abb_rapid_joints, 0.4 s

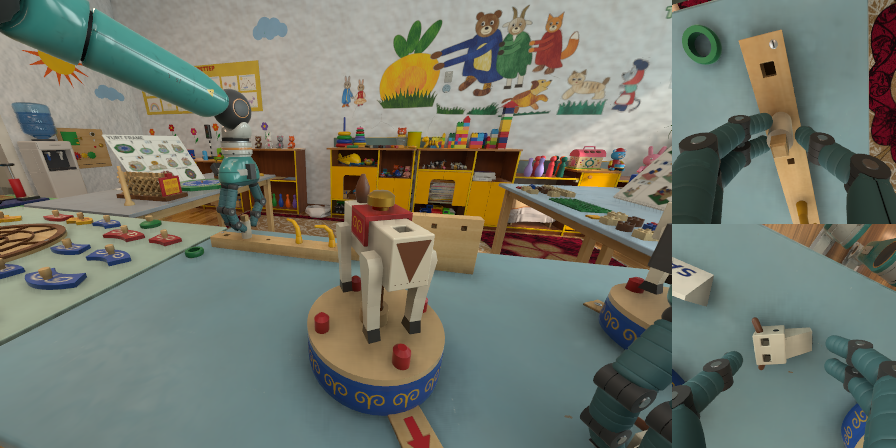R joints 112 60 -100 128 83 -66 -34, 372 -124 56, 0 0 -100, -59 81 0, 74, tips 0 -46 146, 12 45 147, -12 45 147. L joints 98 77 -93 72 -76 70 9, 565 443 61, -1 0 -100, 100 -8 -1, 20, tips 0 19 145, 12 -18 146, -12 -19 146. Torso joints 413. Base. Head 25 19. Camera 184 39 238, 86 40 -33, 42 -91 0
T_ROB_R: MoveAbsJ [111.7,59.9,-99.8,128.0,83.1,-66.5,-33.8], vmax, fine, tool0;
T_ROB_R: g_MoveTo 74.0;
T_ROB_R: Set_thumb [0.0,-46.3,145.7];
T_ROB_R: Set_index [11.5,44.8,146.6];
T_ROB_R: Set_middle [-11.5,44.8,146.6];
T_ROB_L: MoveAbsJ [98.4,77.4,-92.8,71.8,-75.7,70.0,8.6], vmax, fine, tool0;
T_ROB_L: g_MoveTo 20.0;
T_ROB_L: Set_thumb [0.0,18.7,145.3];
T_ROB_L: Set_index [11.5,-18.2,146.4];
T_ROB_L: Set_middle [-11.5,-18.6,146.3];
Set_torso [412.6];
Set_base [0.0,0.0,0.0];
Set_head [25.0,19.3];

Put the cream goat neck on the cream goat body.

T_ROB_R: g_MoveTo 74.2;
T_ROB_R: Set_thumb [0.0,-46.8,145.7];
T_ROB_R: Set_index [11.5,45.6,146.6];
T_ROB_R: Set_middle [-11.5,45.6,146.6];
T_ROB_L: MoveAbsJ [98.6,77.5,-92.8,72.0,-75.7,70.2,8.7], vmax, fine, tool0;
T_ROB_L: g_MoveTo 9.4;
T_ROB_L: Set_thumb [0.0,12.4,143.3];
T_ROB_L: Set_index [11.5,-12.6,145.5];
T_ROB_L: Set_middle [-11.5,-13.1,145.3];
Set_base [0.0,-0.1,0.0];
